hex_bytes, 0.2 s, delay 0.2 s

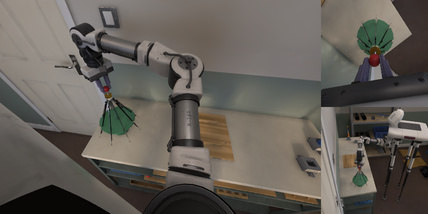R -253 386 479, 1 100 0, -62 1 -78, 25. Base. Head 30 47. Camera 708, 0 73 68, 100 0 0

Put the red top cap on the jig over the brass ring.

800800800800800800FFF800800800800800
